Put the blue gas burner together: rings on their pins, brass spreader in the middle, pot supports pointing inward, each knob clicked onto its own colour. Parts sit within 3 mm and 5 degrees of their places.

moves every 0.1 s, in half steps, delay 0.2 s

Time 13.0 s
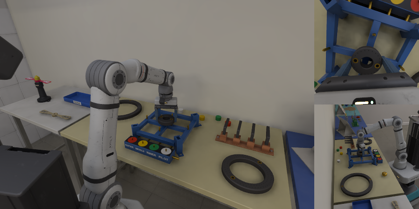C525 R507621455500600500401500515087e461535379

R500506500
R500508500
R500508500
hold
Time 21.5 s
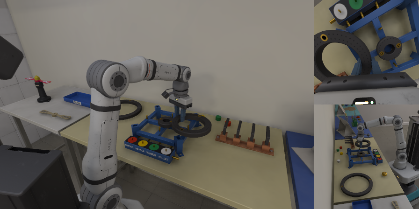C525 R518611445499600499436500577026e462534375

R430492560497486497500
R438494553497486497500
R445496547496488496500
R452498540495490497500
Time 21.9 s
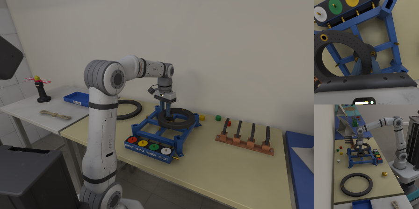C525 R502611459499600499428500569026e459535379

R461502532496492496500
R472506523496494496500
R482506513496496496500
R494506505
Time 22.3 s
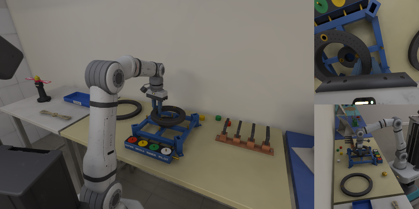C525 R493614467498600499423499564026e458536383

R500504500
R500498497
hold
R500490497496500493500
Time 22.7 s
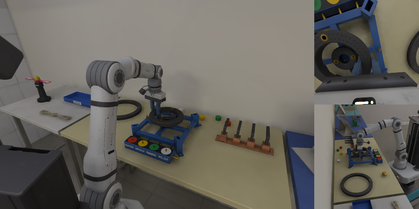C525 R493616468498600499423499564026e459536384

hold
hold
hold
R502490496496500493500
hold
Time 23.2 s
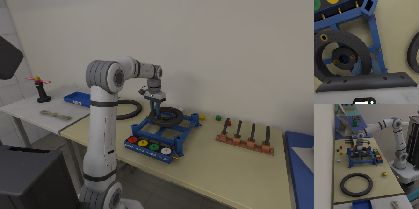C525 R493616468499600499423500564026e458536384

R500496497
R500502497495500494500
R500504497
R500502497496500493500
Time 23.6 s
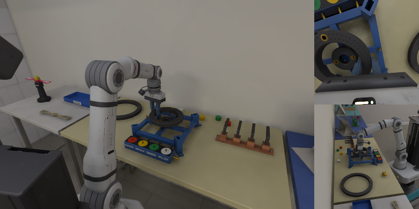C525 R493617467500600499423500564026e458536384

R500502497
R502500496
R503500497
R501502499
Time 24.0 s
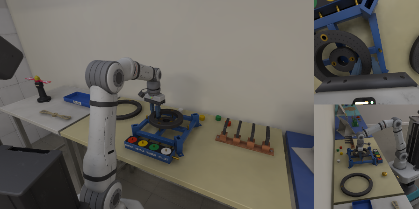C525 R492619467501600500423501564026e458536384

R500502497
R500502497
R502502496
R500502497
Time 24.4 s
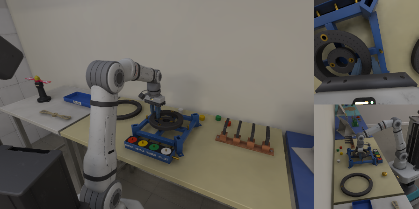C525 R493622467501600500423501564026e458537385

R500502497
R500502497
R500502497
R500502497
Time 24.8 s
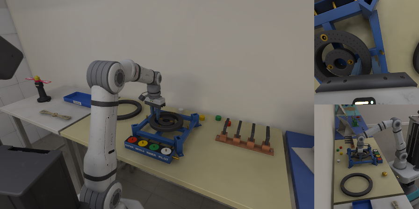C525 R493624467501600500423501564027e459537386

R500500497
hold
hold
R500492500
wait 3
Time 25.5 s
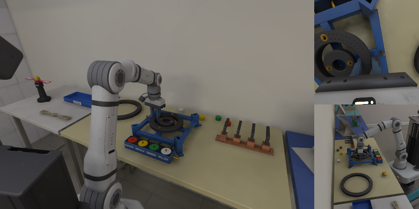C525 R493625467501600499423501564026e459537386

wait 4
R500500500500500500510
R500500500500500500509
R499500499
hold
hold
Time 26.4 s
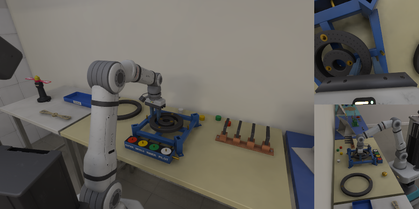C525 R493625467500600500423500564036e459537386

R501492499
R503480497
R496454501
R485430511500498500511
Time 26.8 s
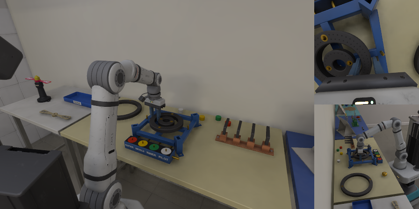C525 R492624467501600499423501564035e459537385

R454436530500492500500
R423462552500488500500
R401490567500484500500
R396504569500484500500
